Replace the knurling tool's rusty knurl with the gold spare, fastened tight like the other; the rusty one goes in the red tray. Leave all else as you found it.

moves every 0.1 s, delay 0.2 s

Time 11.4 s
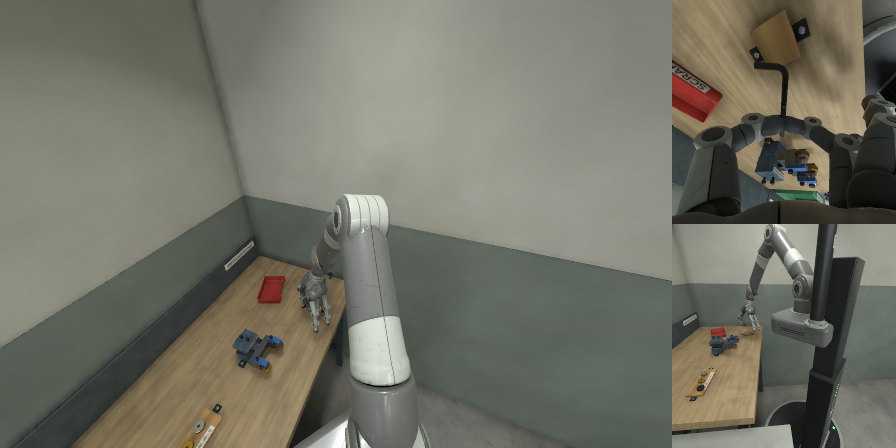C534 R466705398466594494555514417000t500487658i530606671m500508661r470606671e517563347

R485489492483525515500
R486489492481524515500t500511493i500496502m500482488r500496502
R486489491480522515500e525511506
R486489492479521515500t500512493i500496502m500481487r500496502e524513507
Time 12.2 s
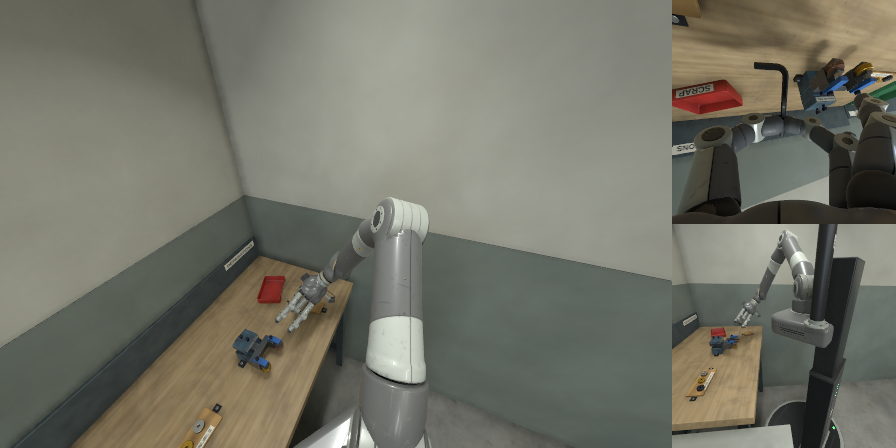C534 R453694391424563487488467406000t500487658i530598675m500508661r470598675e536570351

R486489492473513514500
R485490492472512513500
R485490491471510513500
R485490491471508513500e508524511
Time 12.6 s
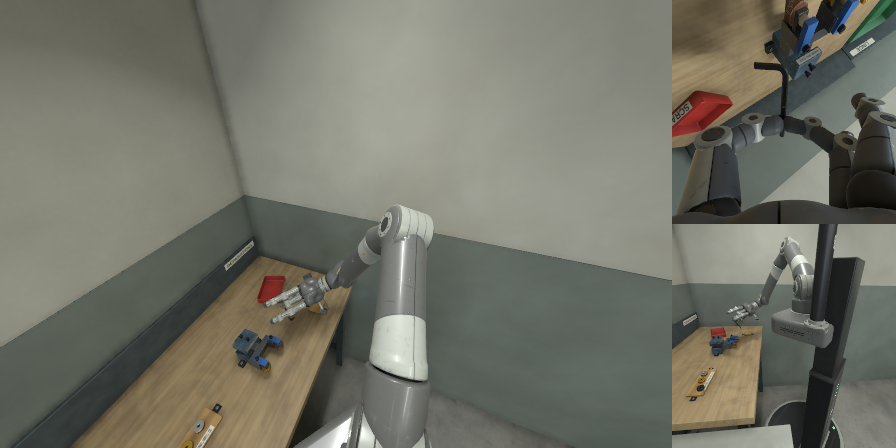C534 R447689387411544485480434428000t500487658i530596676m500508661r470596676e539576354

R485490492471507513500e505524511
R485489491470505513500e489520512
R486497492474503511500e478519513
R489509494480502508500e478524513
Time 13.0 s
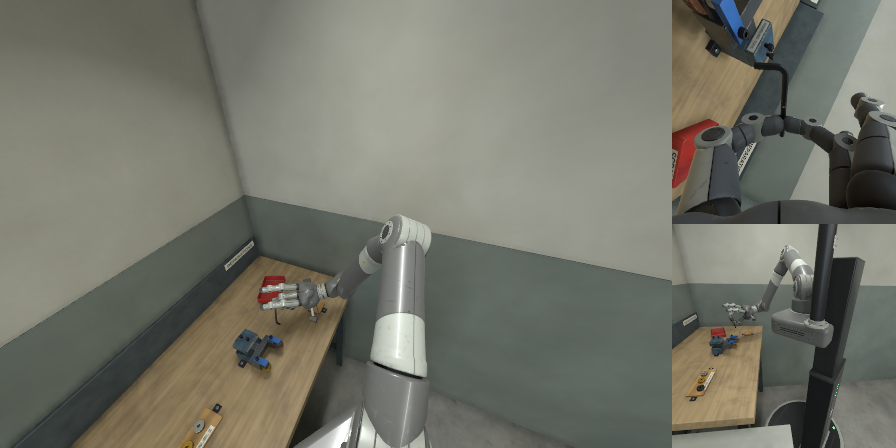C534 R439684383403515484490404473000t500487658i530595676m500508661r470595676e538588360

R494518496487501506500e481525512
R498520498e487521509
R499517499
R500512500
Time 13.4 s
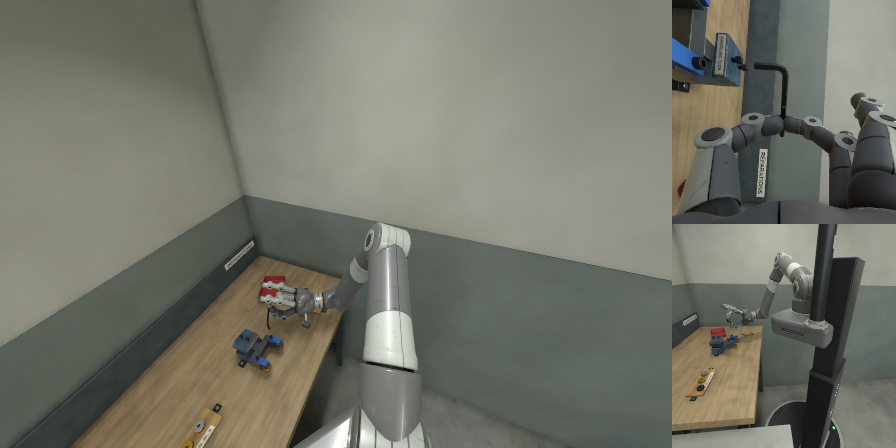C534 R435688381401500484500400500000t500487658i530595676m500508661r470595676e530598365

R500508500
R500505500
R500502500500501499500
hold
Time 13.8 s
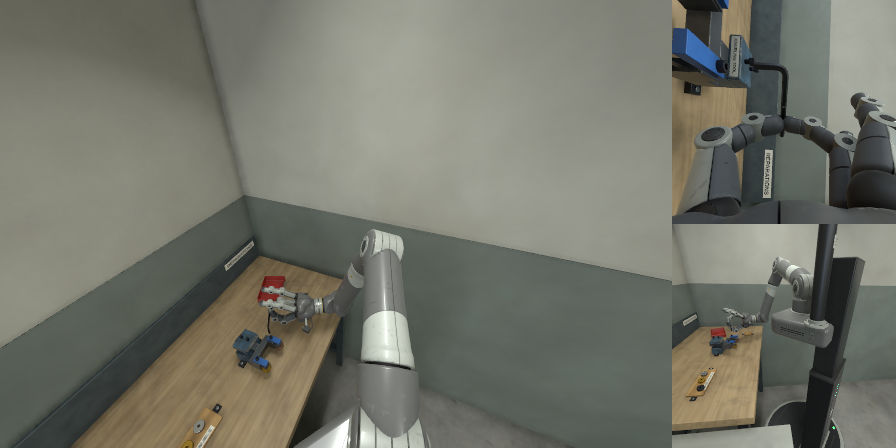C534 R435693381401499484501400500000t500487658i530595676m500508661r470595676e530602366

R500499499500500500500
R500500500
hold
hold
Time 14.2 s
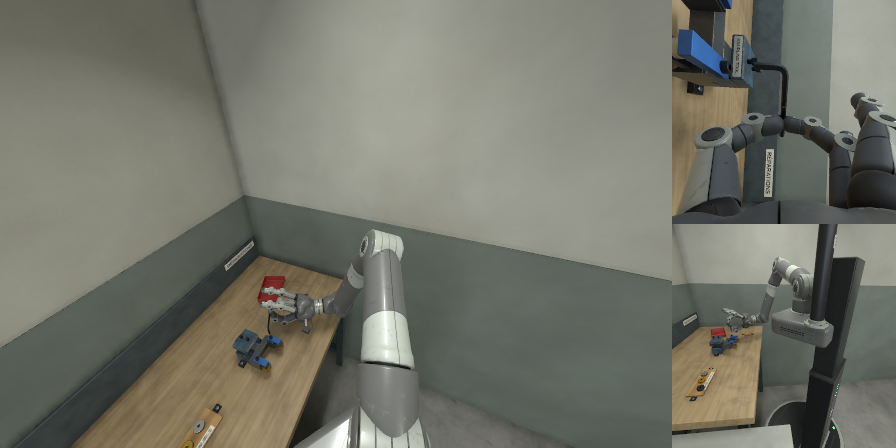C534 R435693381401500484500400500000t500487658i530595676m500508661r470595676e530601366

hold
R500506501500500501500
R500512502500500502500
R500512503
R499508502500501501500
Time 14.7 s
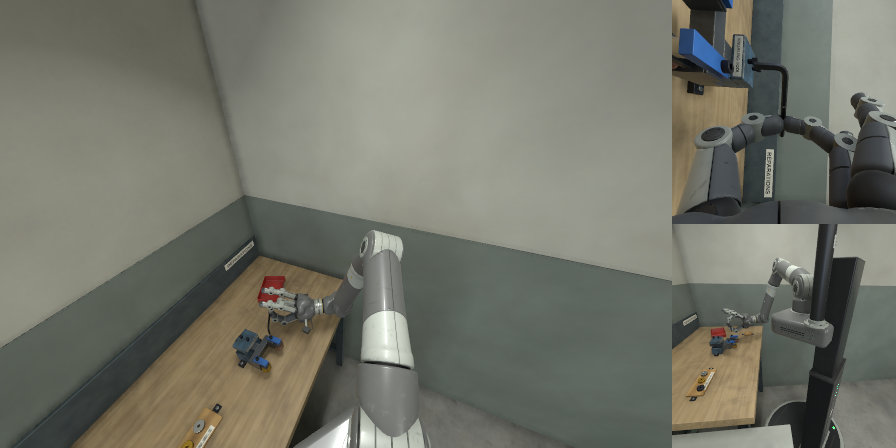C534 R435695381401499484501400500000t500487658i530595676m500508661r470595676e530605367

R499504500
R499502498
R500501498
R501501498
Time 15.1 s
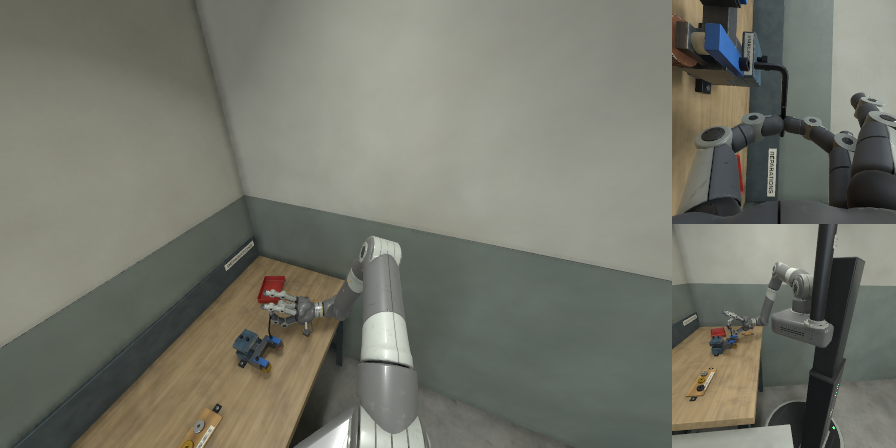C534 R435698382401497485503400500000t500487658i530595676m500508661r470595676e530608368

R502501500
R501501501
R500501502
R499501501
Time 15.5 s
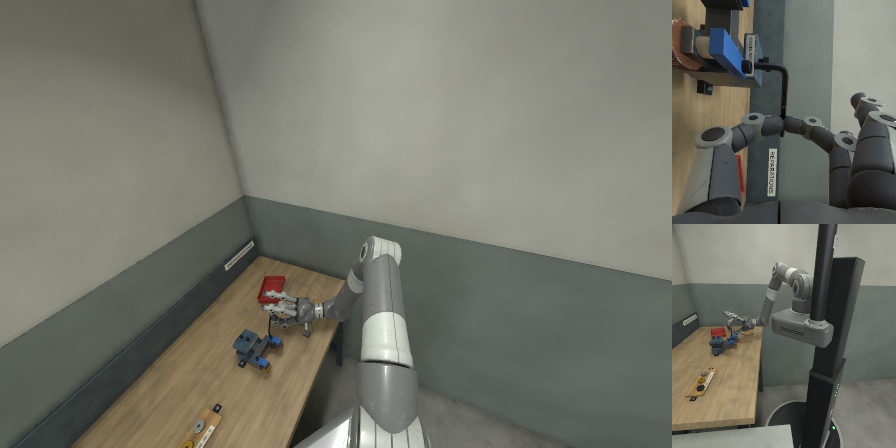C534 R435698381401498485502400500000t500487658i530595676m500508661r470595676e530608368

R499501500
R500501499
hold
hold
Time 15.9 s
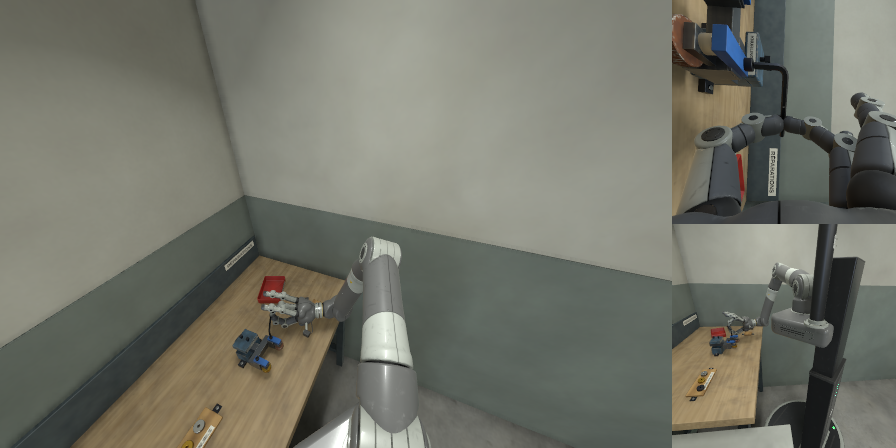C534 R435699382401498485502400500000t500487658i530595676m500508661r470595676e530609368

R500501500
hold
R500501500
hold
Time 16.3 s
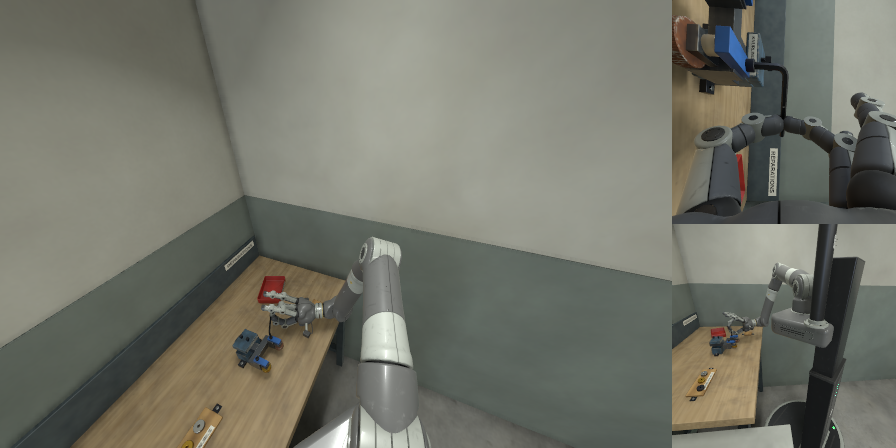C534 R435699381401498485502400500000t500487658i530595676m500508661r470595676e530609368

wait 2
R499501500
R499502500
R500502501
R501501501
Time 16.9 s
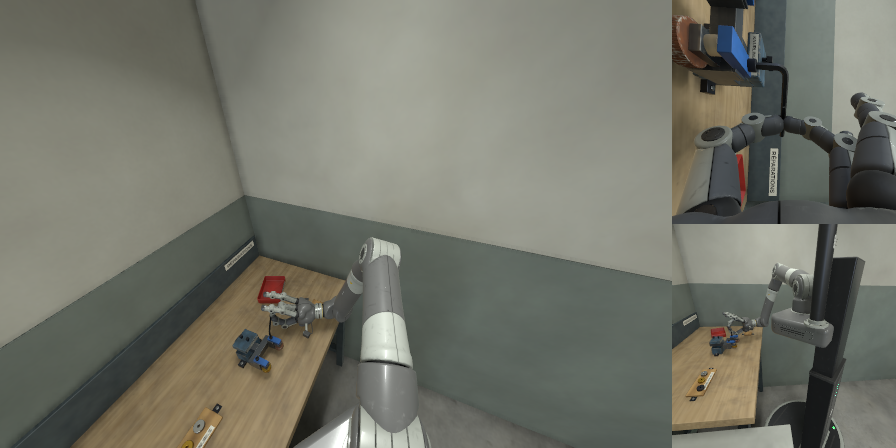C534 R435700381401498485502400500000t500487658i530595676m500508661r470595676e530610368

hold
R500501500
hold
hold
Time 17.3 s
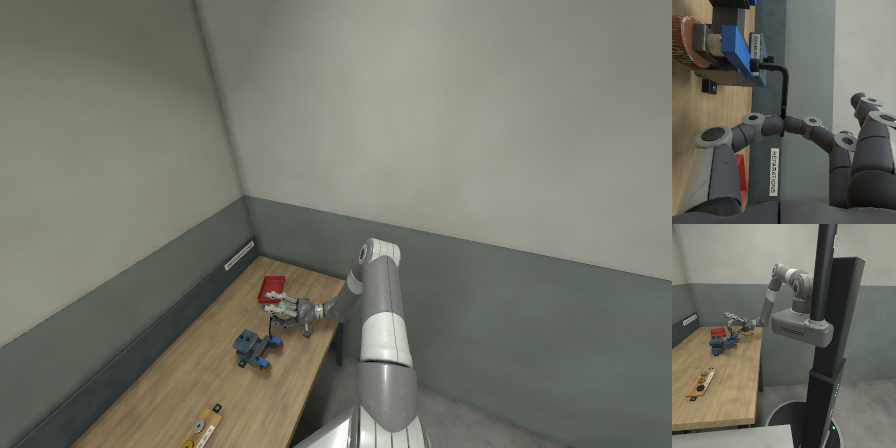C534 R435700382401498485502400500000t500487658i530595676m500508661r470595676e530610368

hold
Rt500506496m500489493
Rt500501500m500499500
Rt500498500m500501500
Rt500497500m500503500
Rt500496500m500504500
Rt500492500i500508496m500509500r500508496
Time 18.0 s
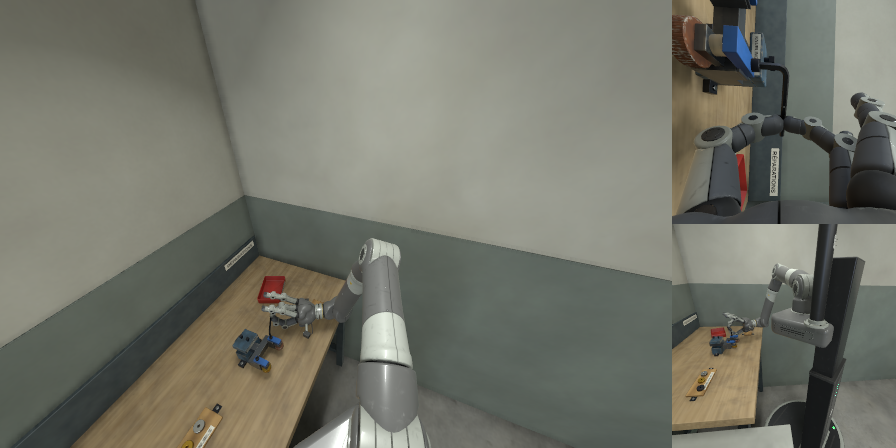C534 R435701382401498485502400500000t500487659i530595676m500509661r470595676e530610368

Rt500489500i500517491m500512499r500517491
Rt500491500i500517490r500517490
Rt500496500i500516489m500505500r500516489
Ri500514489m500502500r500514489
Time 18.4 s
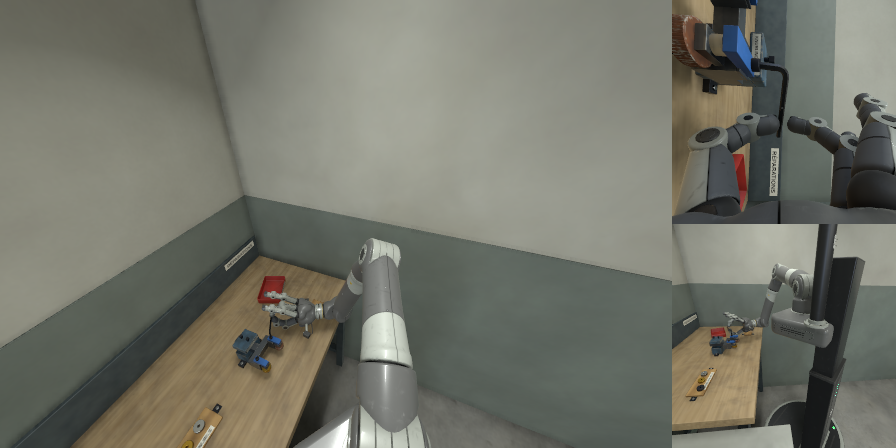C534 R435701382401498485502400500016t500478658i530606671m500518660r470606671e530610368

Ri500511491r500511491
Ri500507494r500507494
Ri500504497r500504497
hold
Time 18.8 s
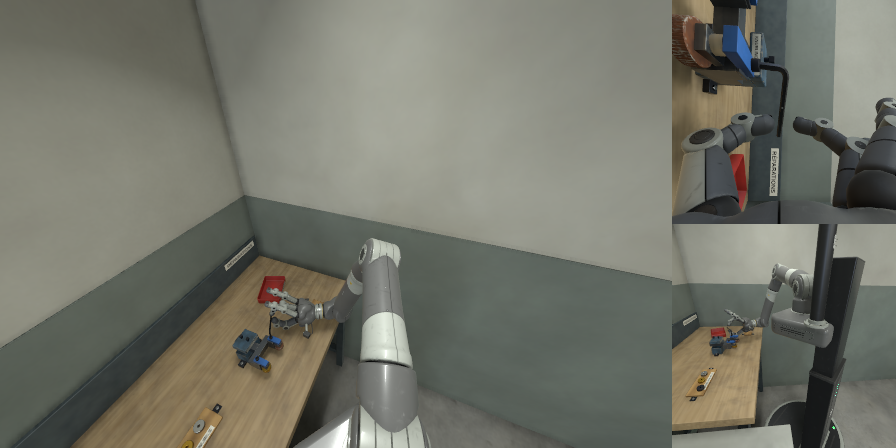C534 R435701382401498485502400500022t500476658i530622659m500522660r470622659e530610368

hold
Ri500497502r500502499
Ri500489509
hold
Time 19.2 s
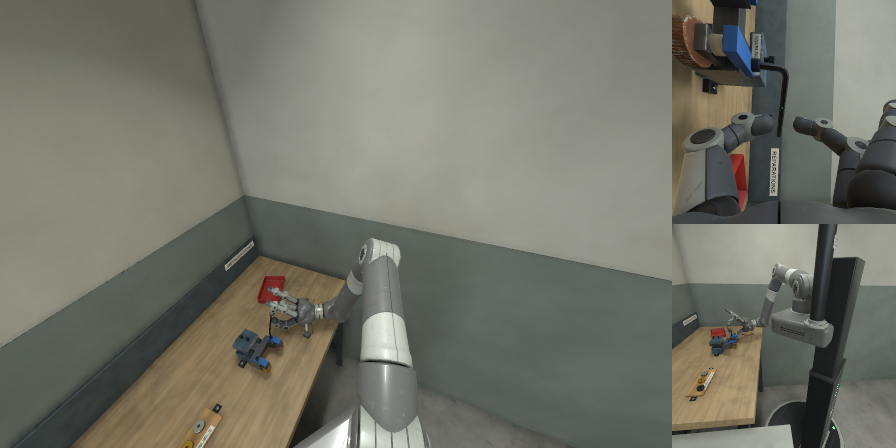C534 R435701382401498485502400500022t500476658i530625657m500522660r470625657e530610368

Ri500489508r500501499
Ri500489508r500502498
Ri500488507
Ri500489506r500502498
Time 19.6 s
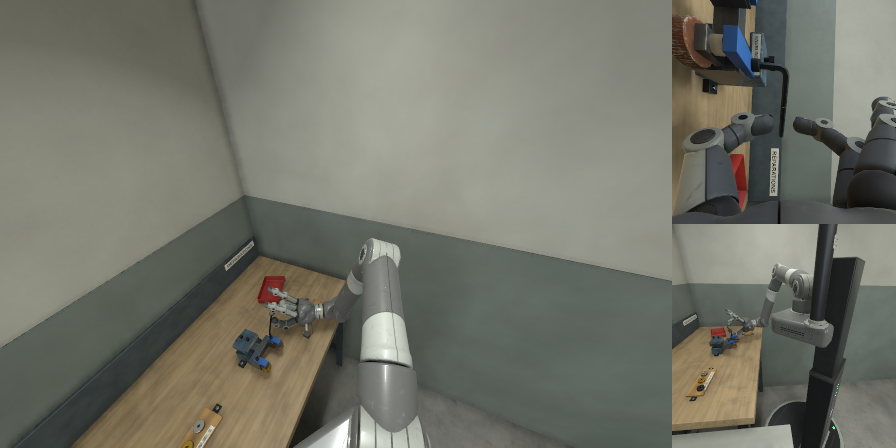C534 R435701382401498485502400500022t500476658i530613666m500522660r470626656e530610368

Ri500493504
Ri500493503
Ri500494503
hold
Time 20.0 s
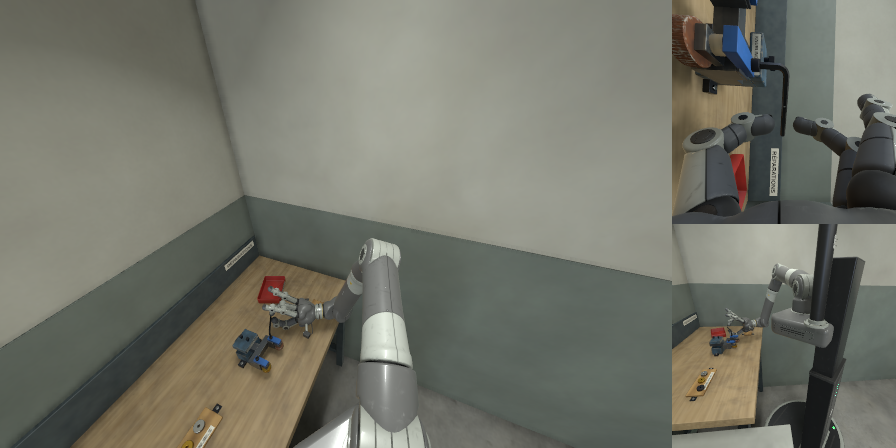C534 R435701382401498485502400500022t500476658i530601673m500522660r470627655e530610368

Ri500496501
Ri500497501
Ri500497501
Ri500496501
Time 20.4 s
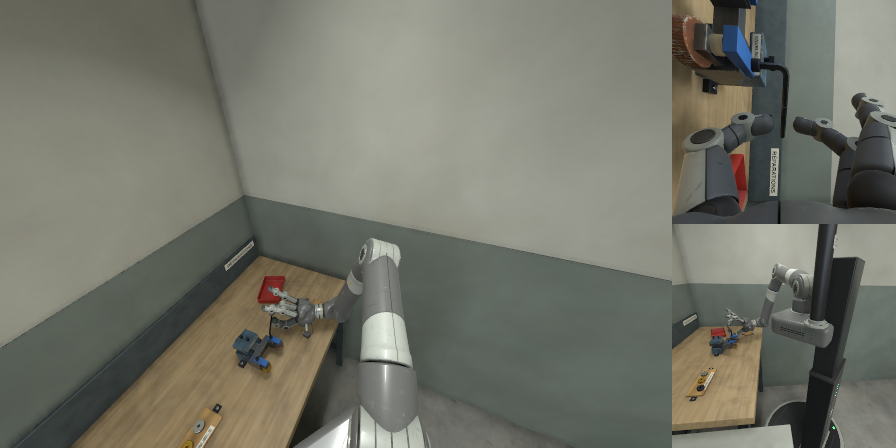C534 R435701382401498485502400500022t500476658i530595676m500522660r470627655e530610368

hold
hold
R506500501i500497501
R514500502501499500500i500496501
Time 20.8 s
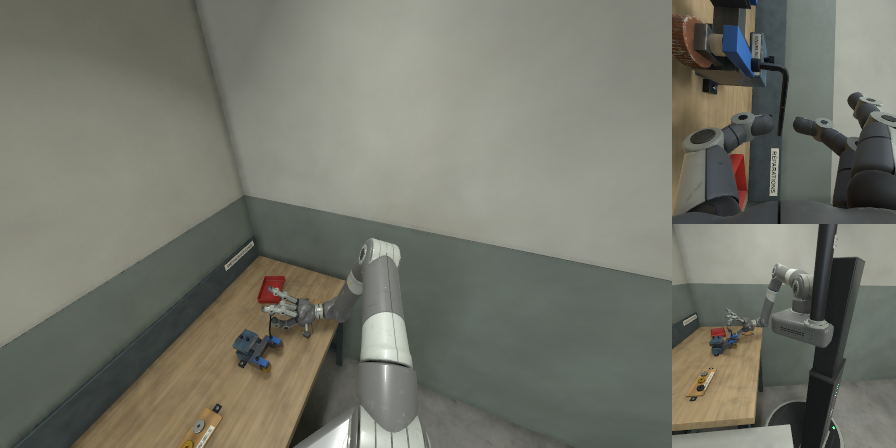C534 R435701382401498485502400500022t500476658i530590677m500522660r470627655e530610368

R518499502507498498500
R517498500515497497500i500497500
R511496496524496495500i500497500
R505494495530495494500i500497500e506471492
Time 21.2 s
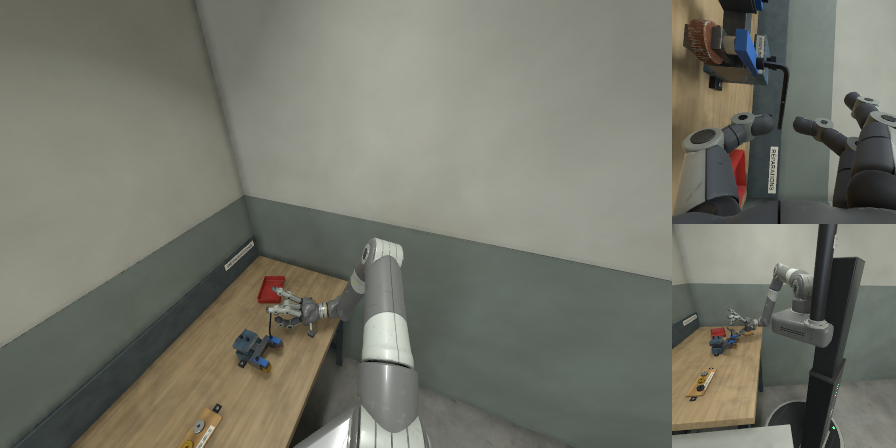C534 R441700382401501483501400492022t500476658i530587678m500522660r470627655e533607367

R501493494531493494500i500496500
R500494493531491494500i500496500
R499494493532489494500i500496500
R500494493531488494500i500497500
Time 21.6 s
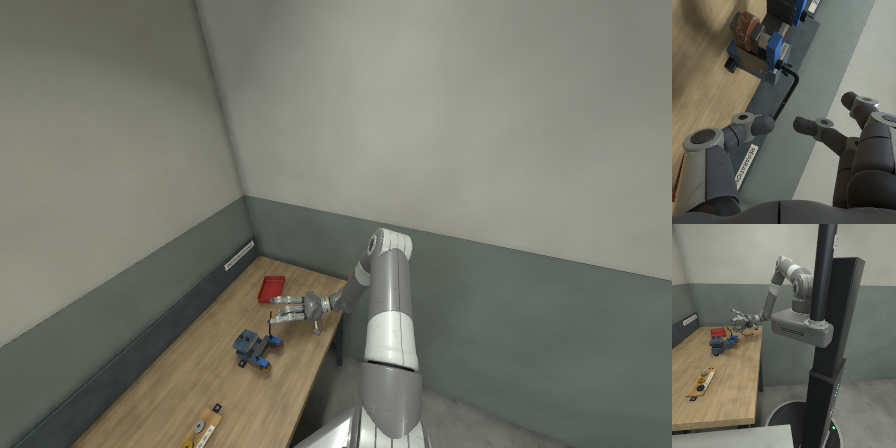C534 R443698380404517479496414449022t500476658i530582678m500522660r470627655e534594363

R500494493530487495500
R500494494530486495500e497474488
R500494494529485495500
R500493493528483496500
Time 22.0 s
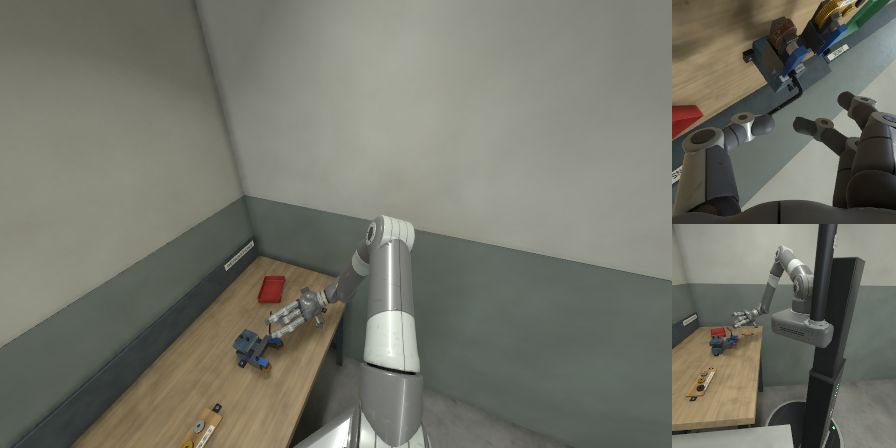C534 R443696376410536474504448415022t500476658i530578678m500522660r470627655e532582358

R499493493527481496500
R499494493526480496500
R499494493525479496500
R500494493525478496500
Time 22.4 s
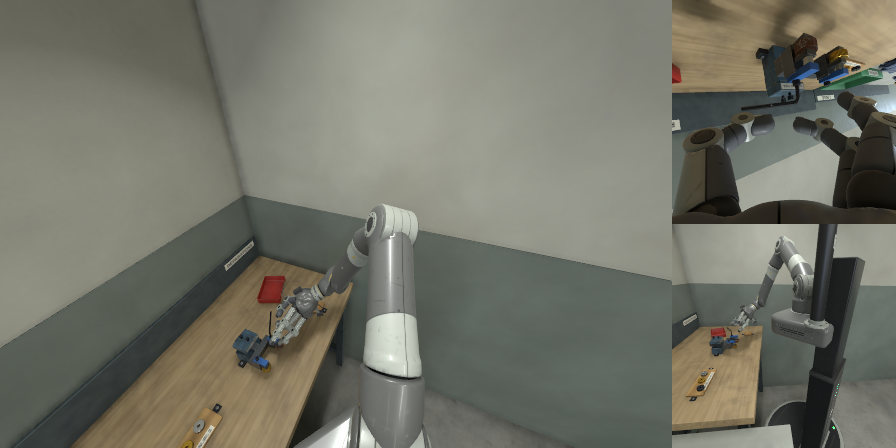C534 R444694374421553471527488404022t500476658i530578678m500522660r470627655e529571353

R500495493524477497500
R499495493522476497500
R499494494521475497500e488485488
R499494494520474497500e488486487
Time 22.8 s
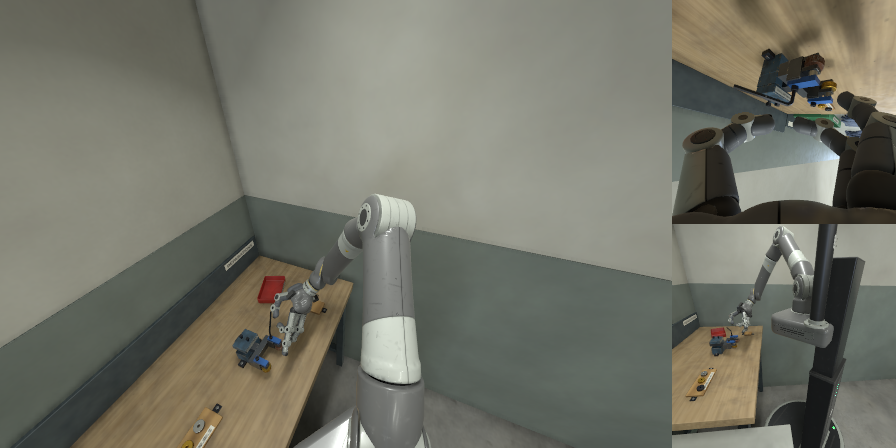C534 R444692370434568469558520421022t500476658i530578678m500522660r470627655e523563347

R499494493519473497500e486487488
R498494493518472497500e485487488
R499495493517471497500e484489489
R499495493515470497500e484491489
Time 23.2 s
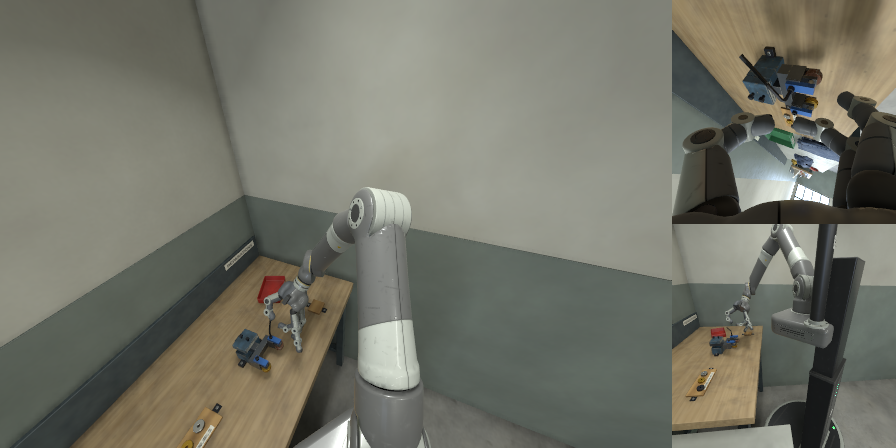C534 R444689367450580468584537460022t500476658i530578678m500522660r470627655e518557341

R499495493513470497500e485493490
R499495493512470497500e485493491
R499495493511469497500e485494493
R499495492509468496500e485496494
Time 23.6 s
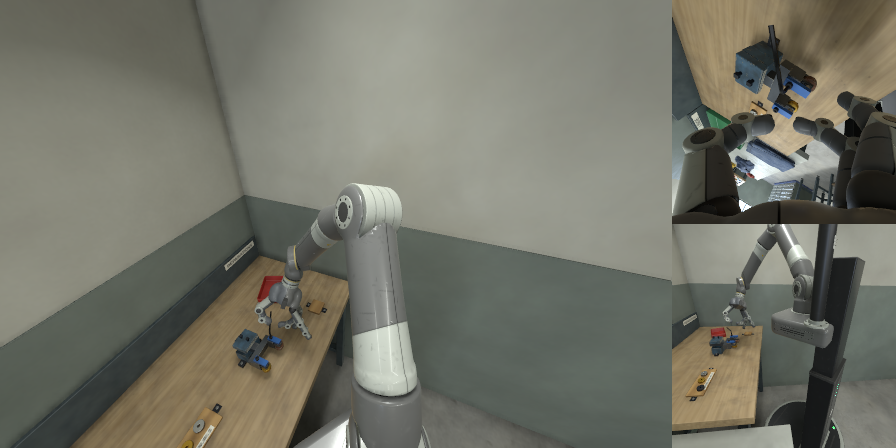C534 R444687365468589469592537511022t500476658i530578678m500522660r470627655e512553337

R498495493508467496500
R498495493506467497500
R499495492504468496500
R499496493503468496500
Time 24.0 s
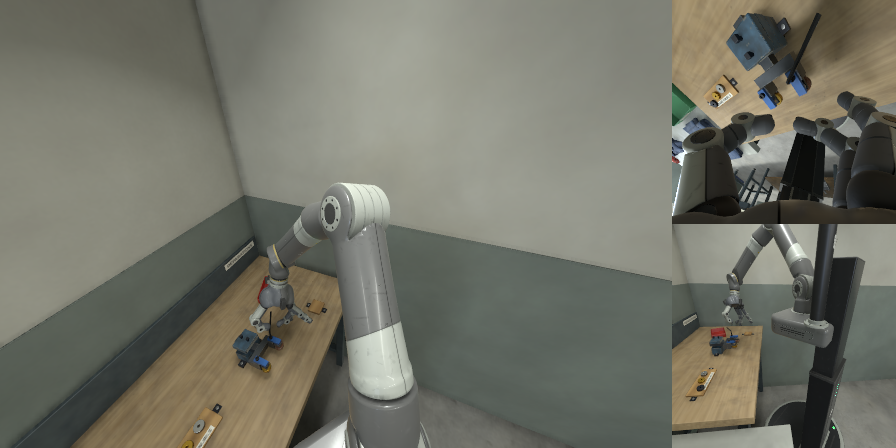C534 R444686362485594471579529554022t500476658i530578678m500522660r470627655e507552335

R499502494502471496500
R499511495502476497500
R500517497501485498500
R500519498
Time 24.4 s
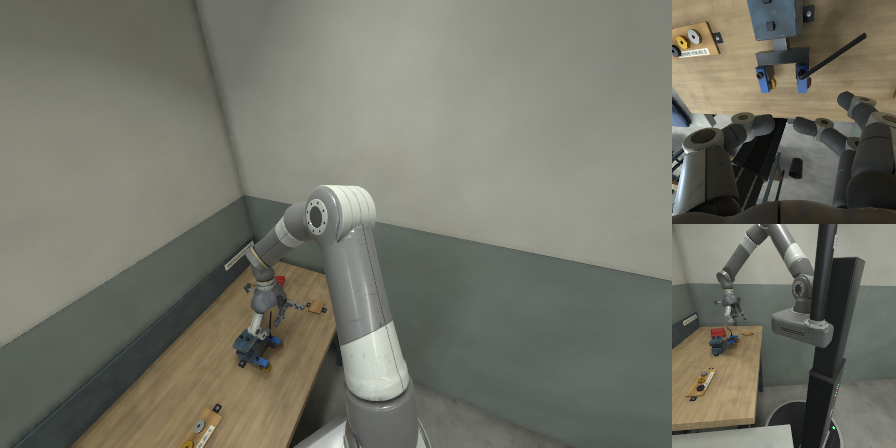C534 R444686359506596474542522588022t500476658i530578678m500522660r470627655e499553334

R500515500
R501510500e501506506
hold
hold
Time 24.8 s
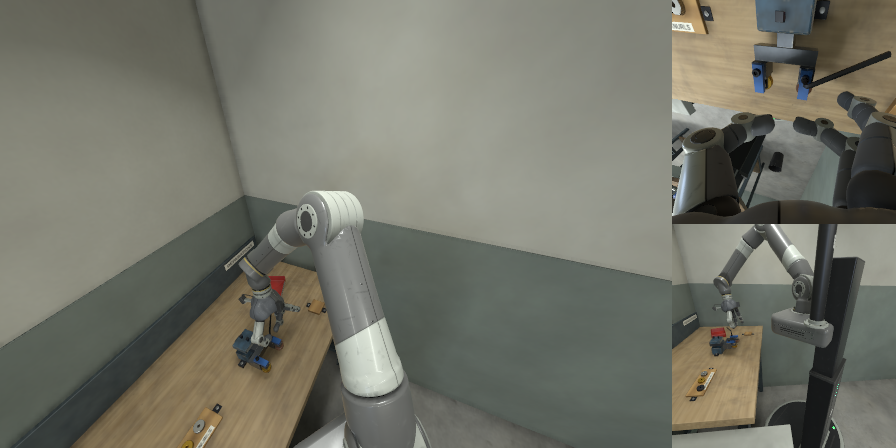C534 R444693358509596475534521592022t500476658i530578678m500522660r470627655e497557337

R499500500
hold
R500500500
hold
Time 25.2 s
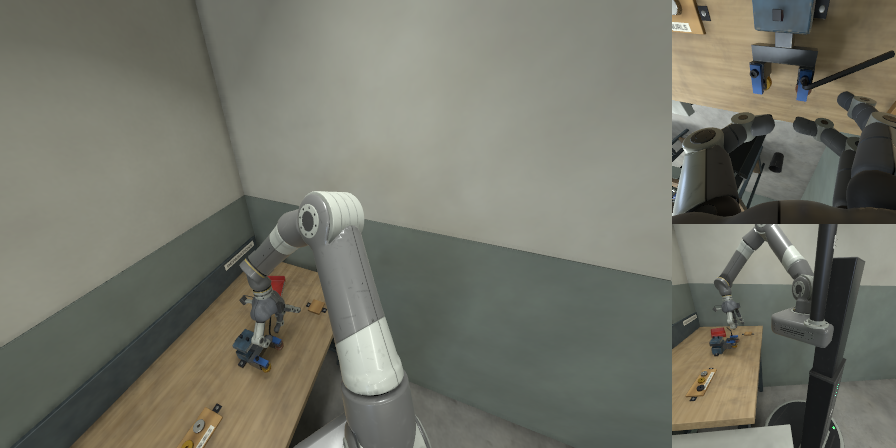C534 R444693358509596475535521592022t500476658i530578678m500522660r470627655e497557338

R498500500
R488501503
R479501503
R471501497
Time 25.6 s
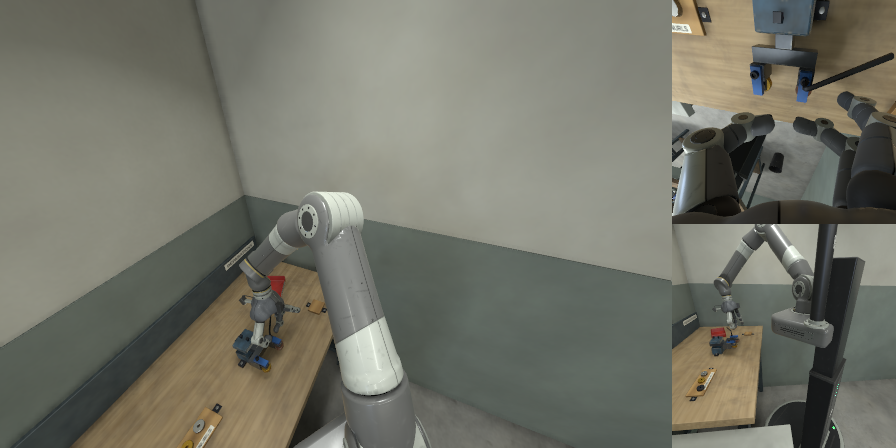C534 R441693359509596475535521591022t500476658i530578678m500522660r470627655e495558338

R469500488
R472500474
R481499464i500500501
R498499457
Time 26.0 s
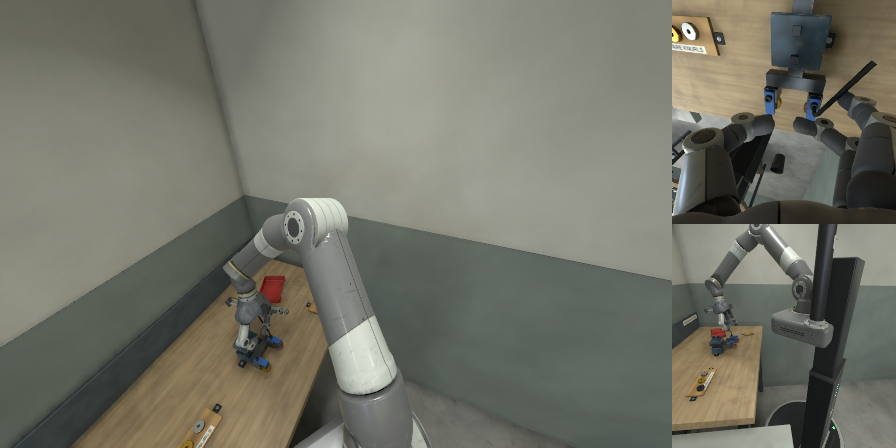C534 R431694355509596475535521591022t500476658i530579678m500522660r470627655e490561338

R515499459e509483486
R531499472i500498501
R540499490i500497500
R539500509
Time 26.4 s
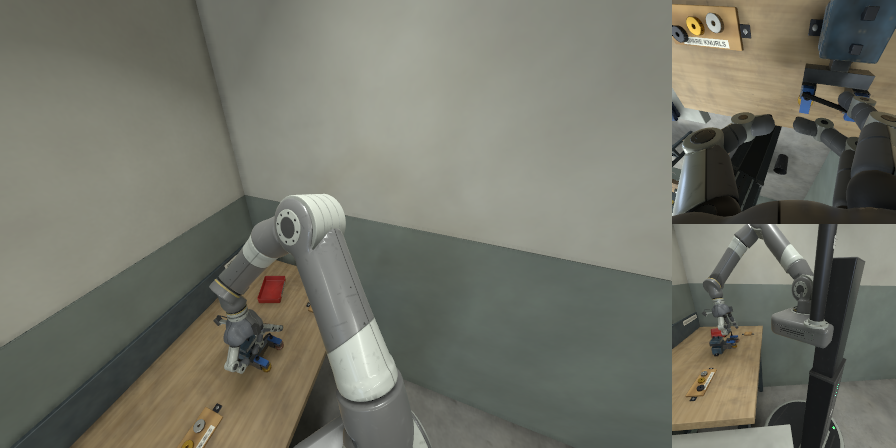C534 R434693337509596475535520592022t500476658i530579679m500522660r470627655e491554331

R531500525i500500499
R515500536i500503498
R496500539t500500499i500506497
R477500532i500507497e490518517
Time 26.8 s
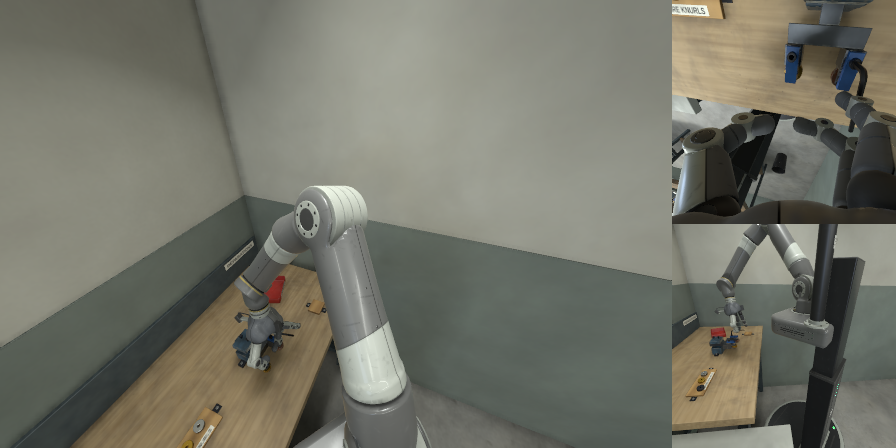C534 R447693344509596475535521592022t500476659i530576679m500522660r470627655e497551331

R465500518i500507498
R461500499i500502501
R465500481i500496503
R479499466i500495503
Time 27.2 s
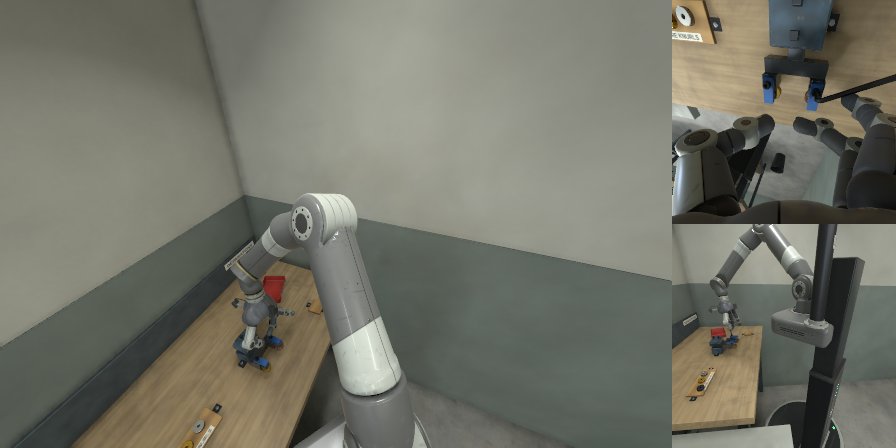C534 R434693354509596474535521591021t500477657i530584676m500522660r470627655e491559337

R497499460i500493503
R518499465i500491503
R532499477i500490502e519483490
R539500495i500494501
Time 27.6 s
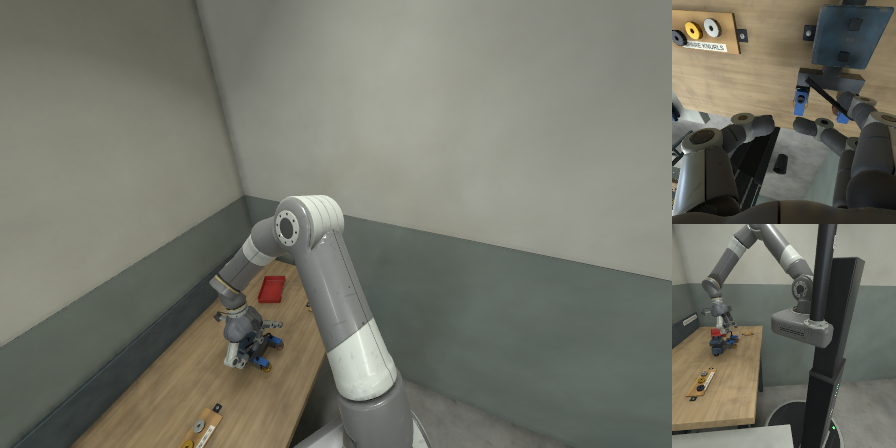C534 R430693340510596475534520592022t500476657i530579679m500522660r470627655e488557333

R537500513i500501498
R526500530i500506497
R509500537i500507497
R489500537i500510497
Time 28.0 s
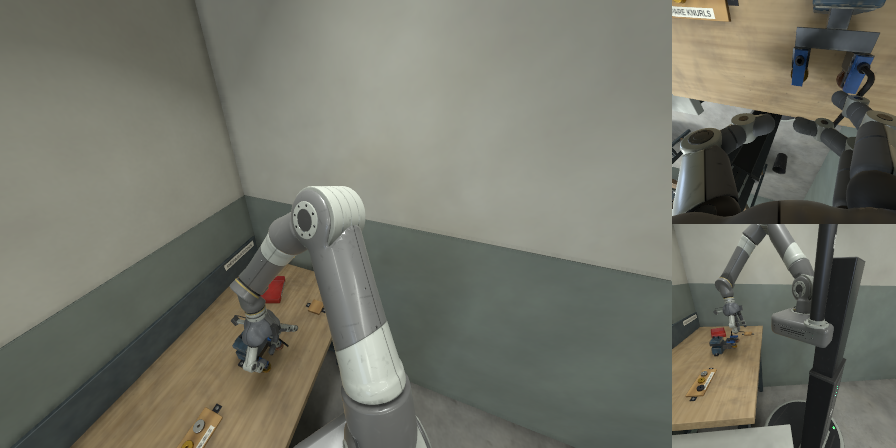C534 R446693343509596475535521592023t500475660i530573679m500522660r470627655e497551332

R473500529i500511497
R463500512
R462500494i500503500e480511503
R470500475i500496503e485503496
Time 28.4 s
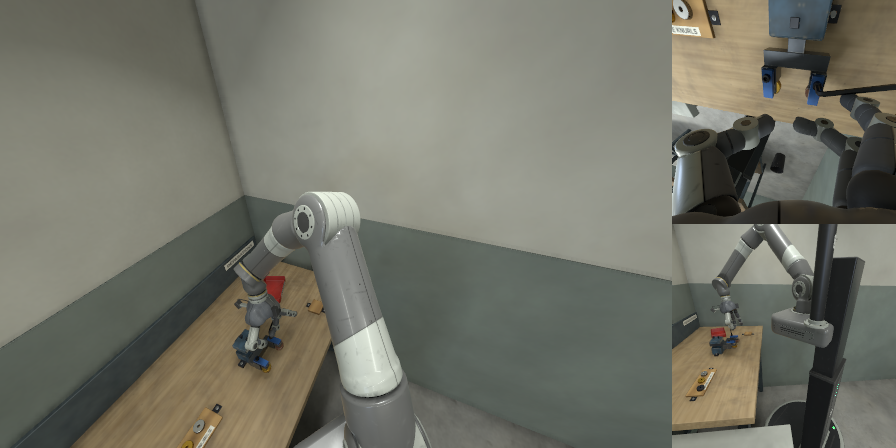C534 R437693354509596474535521591021t500477657i530585676m500522660r470627655e492558337

R484499464i500493503
R504499461i500491503
R522499467i500487503
R535499482i500488502
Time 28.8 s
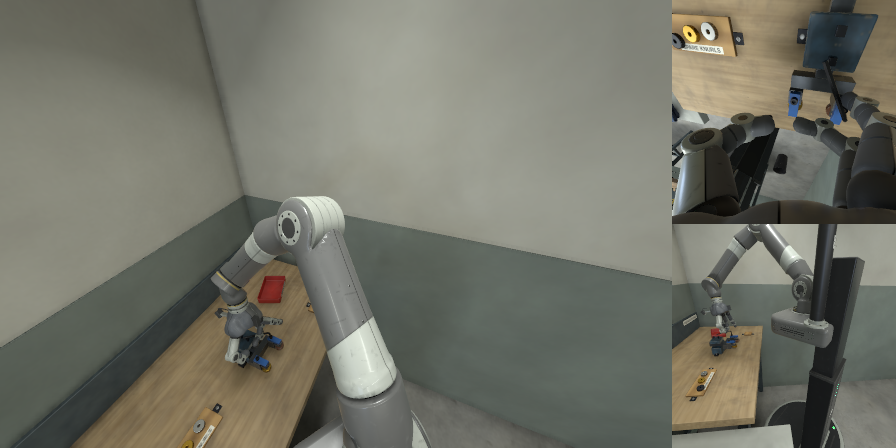C534 R430693341510596475535520592022t500476657i530581678m500522660r470627655e489556333

R540499500
R535500519i500499499
R522500533i500509498
R502500539i500513497e505512517
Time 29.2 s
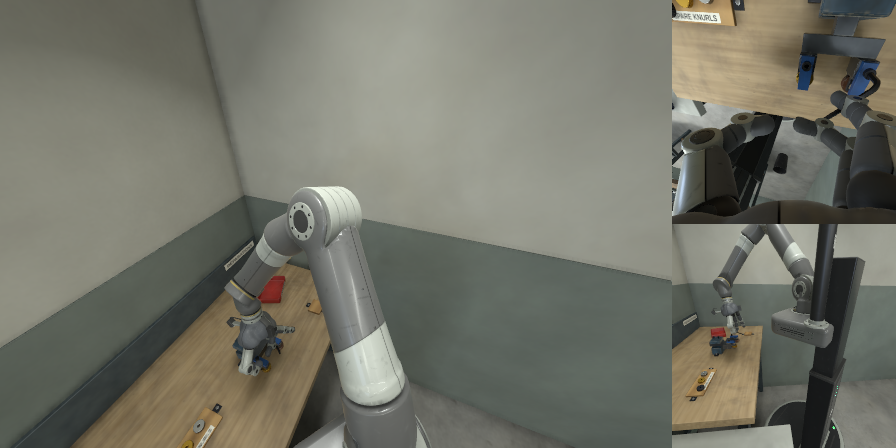C534 R443693338509596475535520592022t500476658i530569680m500522660r470627655e495551330

R485501536i500513497
R473501525i500513496
R468500511
R471499499i500503500
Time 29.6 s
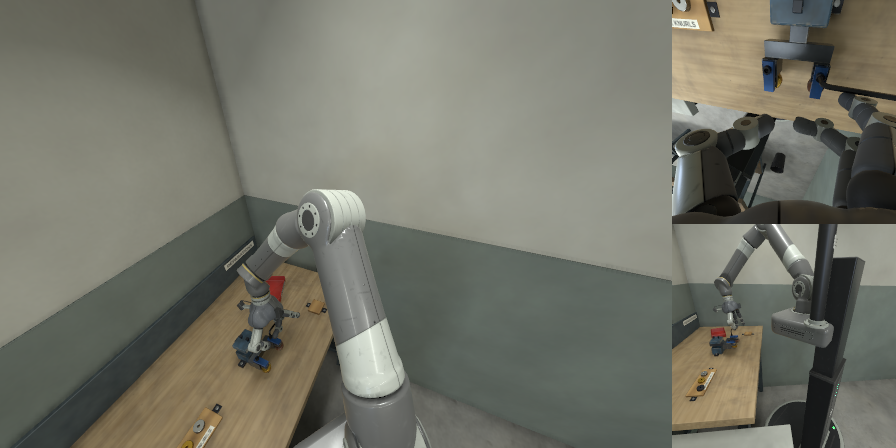C534 R441693354509596474535521591022t500476658i530583677m500522660r470627655e495557337

R479499493i500493503
R487500493i500489504
R493500494i500488503
R497500496i500488503
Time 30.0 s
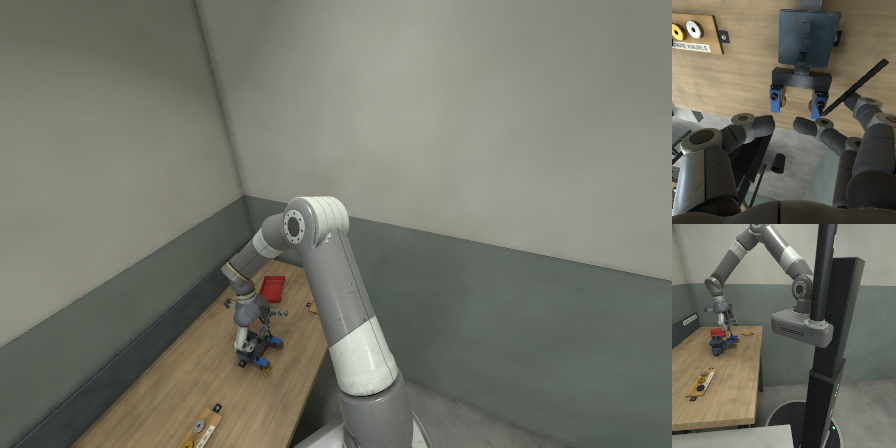C534 R431693354510596475535521591022t500476657i530584677m500522660r470627655e490560337

Ri500491502
Ri500495501
Ri500501499
Ri500507497
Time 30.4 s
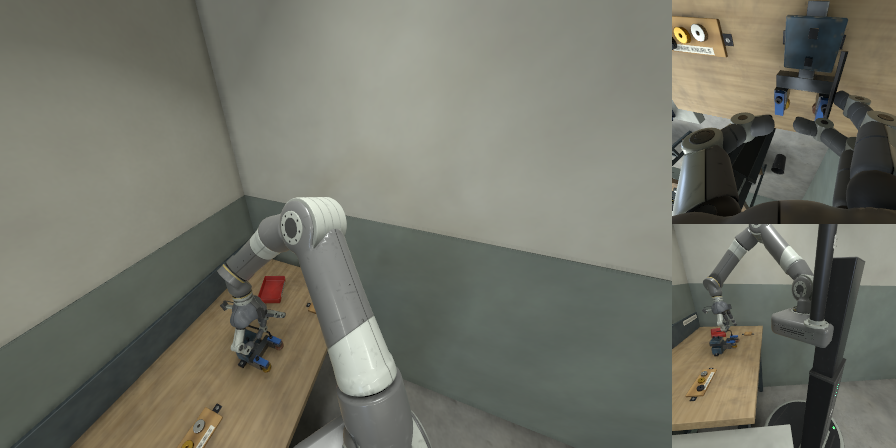C534 R430693352509596475535521591022t500476659i530572680m500522660r470627655e489560337

R501499502t500487503i500545483m500499499r500498502
R506498506t500490504i500546482m500493496r500495505
R510494510t500497502i500529489m500486493r500492507
R511485510t500490503i500518488m500504501r500499500
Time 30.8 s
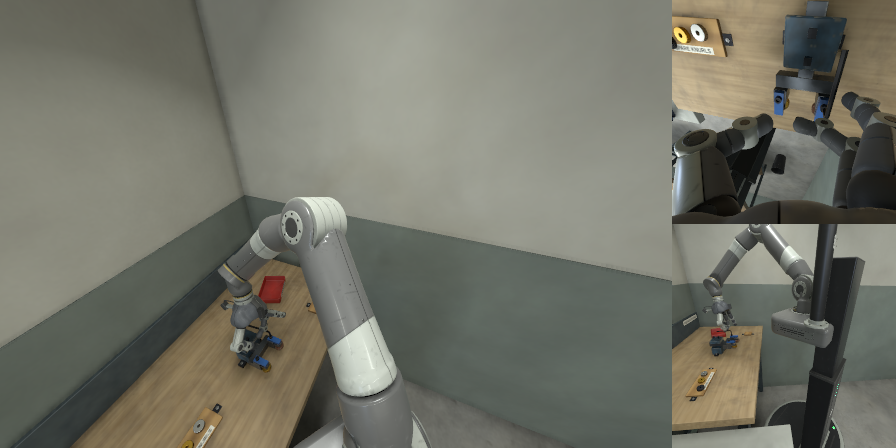C534 R431692354509596475535521592028t500469662i530607669m500520659r470625657e490559337

R510482508501500500500t500500496r500502498
R509494505503500501500t500502497
R511509505506500502500t500508496
R516522509510500503500t500498500m500497499r500500501e507495497
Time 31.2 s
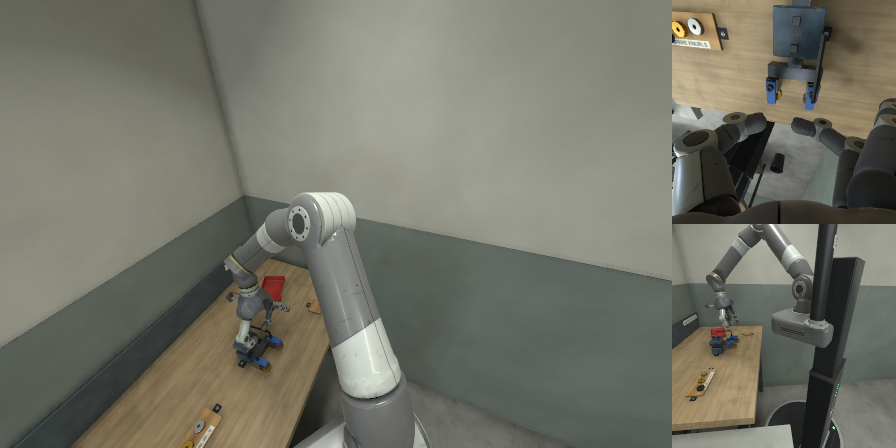C534 R435688357508597477534519592032t500467660i530624658m500522659r470624657e493556335

R520530510513501504500t500504499m500501500r500501500e506496497
R520534509514501505500
R515533508512501504500m500502501
R508527504507501503500
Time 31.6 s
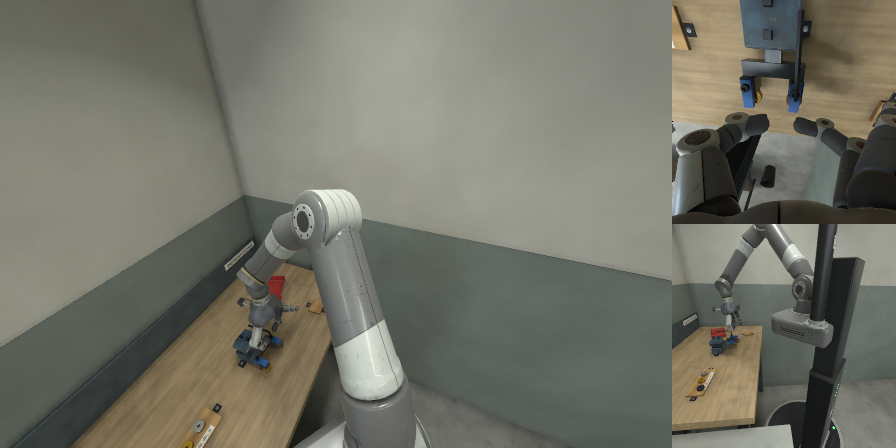C534 R443700361502600494534505594028t500471658i530624657m500523659r470624657e495554334

R503519501
R501510501
R500505500
hold
